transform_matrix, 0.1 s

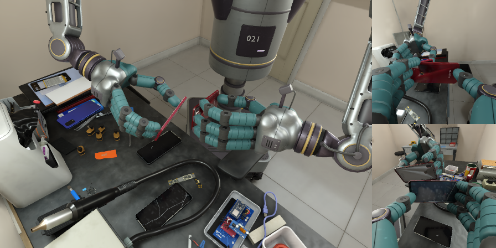R 622 -384 191, 40 84 -37, 89 -44 -4, 116, tips 0 -69 232, 37 76 235, 0 75 235, -37 52 233. L 624 -227 220, -54 -84 -12, -82 55 -15, 118, tips 0 71 232, 37 -50 233, 0 -76 235, -37 -76 234. Camera 1115 -335 646, -71 4 -71, 1 100 5
right matrix: 0.201 0.895 0.399 0.622 0.310 -0.445 0.840 -0.384 0.929 -0.045 -0.366 0.191; gripper: 0.116; thumb: 0.000 -0.069 0.232; index: 0.037 0.076 0.235; middle: 0.000 0.075 0.235; ring: -0.037 0.052 0.233
left matrix: -0.195 -0.822 -0.535 0.624 -0.017 0.548 -0.836 -0.227 0.981 -0.154 -0.121 0.220; gripper: 0.118; thumb: 0.000 0.071 0.232; index: 0.037 -0.050 0.233; middle: 0.000 -0.076 0.235; ring: -0.037 -0.076 0.234

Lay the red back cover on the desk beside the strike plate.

right matrix: 0.293 0.872 0.393 0.633 0.430 -0.487 0.760 -0.405 0.854 -0.054 -0.517 0.182; gripper: 0.101; thumb: 0.000 -0.037 0.227; index: 0.037 0.052 0.233; middle: 0.000 0.052 0.233
left matrix: -0.302 -0.744 -0.596 0.614 -0.008 0.627 -0.779 -0.228 0.953 -0.230 -0.195 0.214; gripper: 0.104; thumb: 0.000 0.038 0.227; middle: 0.000 -0.053 0.233; ring: -0.037 -0.053 0.233
